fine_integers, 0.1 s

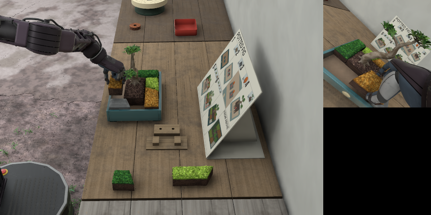R 540 -68 115, 0 0 -100, 99 -11 0, 30, tips 12 9 104, 12 64 105, 5 38 53, -9 36 47, -18 35 43. Base. Camera 581 -1389 957, 8 80 -59, 99 -11 -2
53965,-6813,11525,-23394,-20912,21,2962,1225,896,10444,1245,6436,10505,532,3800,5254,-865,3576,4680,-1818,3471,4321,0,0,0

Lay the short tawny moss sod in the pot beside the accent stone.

54125,-6836,11097,-23566,-20881,40,1417,1361,2454,10268,1381,5004,10227,532,3802,5246,-892,3512,4705,-1783,3472,4335,2,3,0
